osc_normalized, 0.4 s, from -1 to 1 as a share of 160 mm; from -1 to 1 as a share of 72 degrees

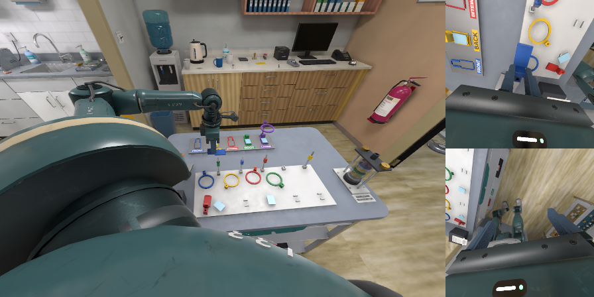R 351 -224 409, 0 0 -100, 0 -100 0, 110. L 364 406 169, -1 -2 -100, -65 -76 2, 20. Base. Head 46 44. Camera 86 60 595, 50 52 -69, 72 -69 0

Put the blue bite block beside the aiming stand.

[0.000, 0.000, 0.000, 0.000, 0.000, 0.000, -1.00, 0.164, 0.507, -0.130, 0.002, -0.003, -0.438, 0.77, 0.000, 0.000, 0.000, 0.000, 0.000]
